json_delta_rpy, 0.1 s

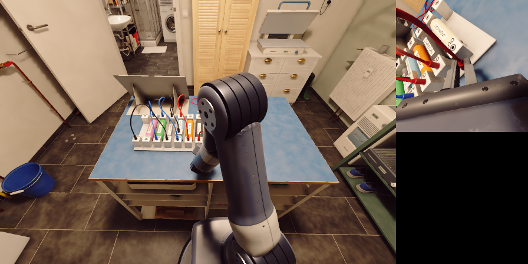R 484 113 68, 79 -15 -59, -41 -85 -34, 12. Base. Camera 20 156 692, 68 1 -74, 2 -100 0

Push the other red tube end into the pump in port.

{"arm": {"position": {"x": 4.8, "y": -2.2, "z": 15.1}, "rotation": {"roll": 0.0, "pitch": 0.7, "yaw": 2.1}, "grip": 0.00}}
